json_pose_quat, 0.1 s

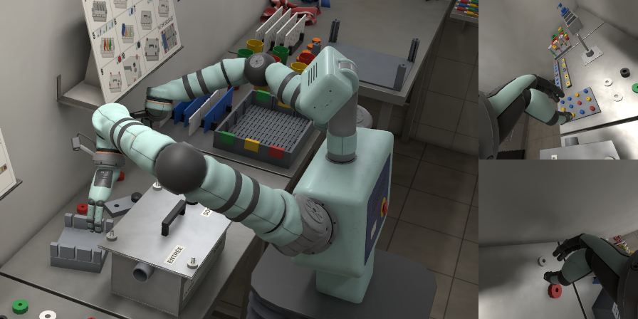R 667 -324 57, -2 0 -100, 58 -81 -1, 33, tips 13 17 105, 20 62 105, 6 62 105. L 463 330 252, 0 0 -100, 34 -94 0, 30, tips 13 -18 105, 21 -60 105, 6 -60 105. Base. Camera -190 1501 1256, 25 -81 -53, -93 -36 11
{"right": {"position": [0.667, -0.324, 0.057], "rotation": [0.003, -0.952, -0.305, 0.008], "gripper": 0.033, "thumb": [0.013, 0.017, 0.105], "index": [0.020, 0.062, 0.105], "middle": [0.006, 0.062, 0.105]}, "left": {"position": [0.463, 0.330, 0.252], "rotation": [0.002, -0.985, -0.174, 0.002], "gripper": 0.030, "thumb": [0.013, -0.018, 0.105], "index": [0.021, -0.060, 0.105], "middle": [0.006, -0.060, 0.105]}, "base": [0.000, 0.000, 0.000]}

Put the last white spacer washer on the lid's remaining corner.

{"right": {"position": [0.684, -0.335, 0.045], "rotation": [-0.001, -0.941, -0.339, 0.001]}, "left": {"thumb": [0.012, -0.018, 0.105]}}
